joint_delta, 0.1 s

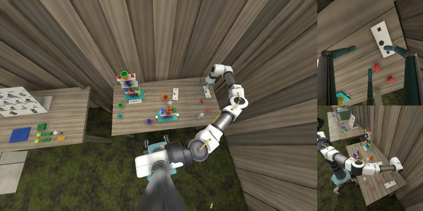R joints 97 67 -110 51 -78 78 -42, 557 -619 86, -5 1 -100, -91 -41 4, 98, tips 0 -56 200, 48 28 200, -48 28 199. Torso joints 283. Base. Camera 112 -24 1081, 35 -8 -93, -23 -97 -1

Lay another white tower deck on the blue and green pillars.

R447495512414532455447501t500500500i500501500m500500500 B500500500
